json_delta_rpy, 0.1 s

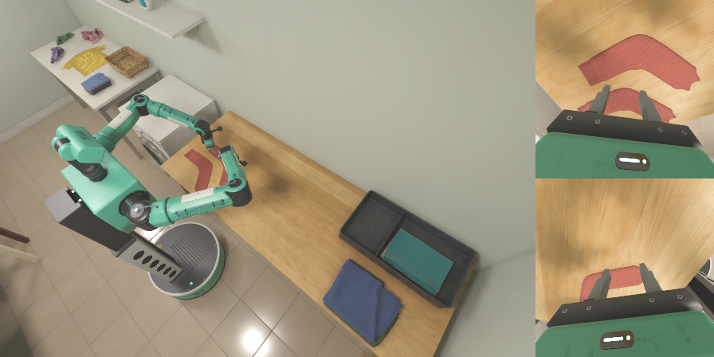R 583 -190 153, 8 2 -100, -87 -48 -8, 54. L 620 54 162, 8 2 -100, -59 -81 -7, 53. Base. Camera 143 -981 1415, 35 41 -84, 66 -75 -8

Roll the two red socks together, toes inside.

{"right": {"position": {"x": -9.3, "y": 10.6, "z": -7.5}, "rotation": {"roll": -0.5, "pitch": 0.4, "yaw": 0.6}, "grip": 0.45}, "left": {"position": {"x": 5.9, "y": 12.9, "z": -6.1}, "rotation": {"roll": -1.1, "pitch": 0.3, "yaw": 3.4}, "grip": 0.46}}
